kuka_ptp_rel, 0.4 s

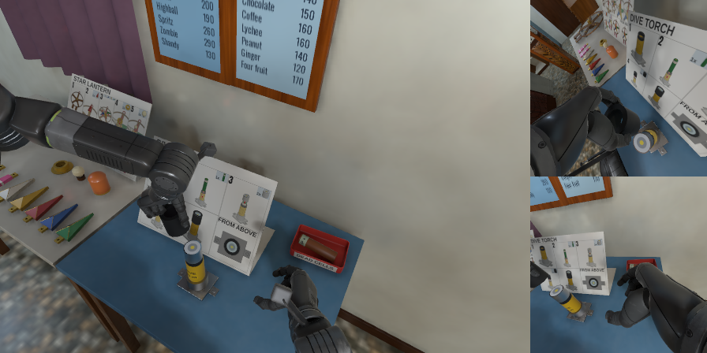R joints 35 64 -20 132 68 -58 72, 441 -174 231, 6 70 -71, 100 -8 0, 36, tips 15 11 124, 15 82 126, 7 43 74, -10 40 66, -21 40 59. L joints 129 18 -114 98 106 -98 155, 467 102 251, 3 -18 -98, -10 -98 18, 51, tips 15 -13 124, 24 -79 125, 6 -79 125, -10 -43 56, -22 -42 51. Torso joints 221. Base. Camera 149 -278 819, 67 32 -67, 49 -87 7

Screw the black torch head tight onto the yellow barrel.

R: PTP_REL {A1 0.12, A2 -0.06, A3 -0.04, A4 0.12, A5 -0.11, A6 -0.14, A7 0.15}
L: PTP_REL {A1 -2.71, A2 -7.19, A3 -0.52, A4 -5.19, A5 3.28, A6 -0.34, A7 4.55}
L: GRIP(35.9)
